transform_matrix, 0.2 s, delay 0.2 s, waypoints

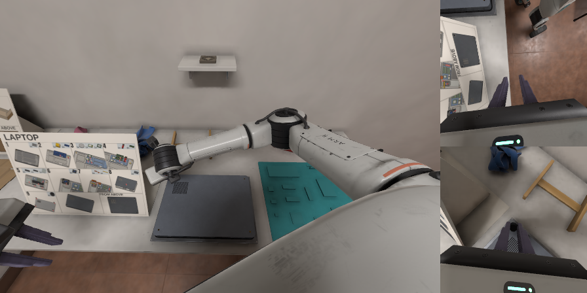R 522 10 849, 45 7 -89, 16 -99 0, 20. L 375 327 918, 0 0 -100, -94 33 0, 31. Base. Head -24 47. Camera 143 -33 1369, 62 -28 -73, -41 -91 0
right matrix: 0.877 0.158 0.453 0.522 0.140 -0.987 0.072 0.010 0.459 0.000 -0.888 0.849; gripper: 0.020
left matrix: -0.332 -0.943 0.000 0.375 -0.943 0.332 0.003 0.327 -0.003 0.001 -1.000 0.918; gripper: 0.031
base: 0.000 0.000 0.000
head: -0.420 0.819

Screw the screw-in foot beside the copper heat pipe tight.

right matrix: 0.880 0.161 0.446 0.521 0.141 -0.987 0.078 0.011 0.453 -0.006 -0.892 0.848; gripper: 0.031
left matrix: -0.335 -0.942 0.000 0.375 -0.942 0.335 0.000 0.327 0.000 0.000 -1.000 0.917
